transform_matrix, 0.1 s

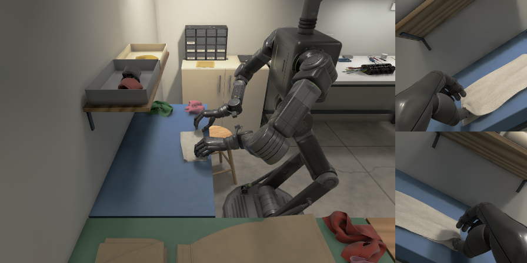R 411 -76 832, 53 24 -81, 84 -1 55, 21, tips 15 29 124, 21 65 125, 4 65 125, -13 65 122, -28 67 109. L 409 138 832, 54 -13 -83, -84 1 -55, 20, tips 15 -29 125, 21 -64 125, 4 -65 125, -13 -65 121, -28 -67 109. Base. Camera 430 1033 1538, -1 -84 -55, -100 1 0
right matrix: -0.120 0.838 0.533 0.411 0.972 -0.011 0.236 -0.076 0.203 0.546 -0.813 0.832; gripper: 0.021; thumb: 0.015 0.029 0.124; index: 0.021 0.065 0.125; middle: 0.004 0.065 0.125; ring: -0.013 0.065 0.122; little: -0.028 0.067 0.109
left matrix: -0.080 -0.837 0.541 0.409 -0.992 0.014 -0.125 0.138 0.098 -0.547 -0.831 0.832; gripper: 0.020; thumb: 0.015 -0.029 0.125; index: 0.021 -0.064 0.125; middle: 0.004 -0.065 0.125; ring: -0.013 -0.065 0.121; little: -0.028 -0.067 0.109
base: 0.000 0.000 0.000

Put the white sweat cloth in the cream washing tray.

right matrix: -0.121 0.838 0.532 0.394 0.971 -0.010 0.237 -0.076 0.204 0.546 -0.813 0.835
left matrix: -0.080 -0.837 0.542 0.393 -0.992 0.014 -0.125 0.137 0.097 -0.548 -0.831 0.835
